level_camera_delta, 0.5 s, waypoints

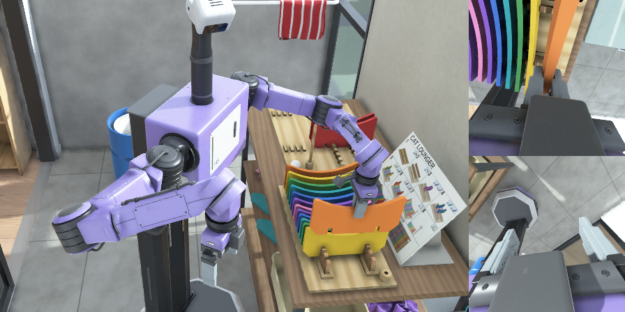R 0 825 732, 0 100 0, -43 0 -90, 94. L 408 987 1095, 0 100 0, 9 0 -100, 15. Base. Camera 1244, 2 59 81, 100 -4 0

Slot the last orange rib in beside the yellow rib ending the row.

R497500499500500500500 L499500498500500500491 B500500516
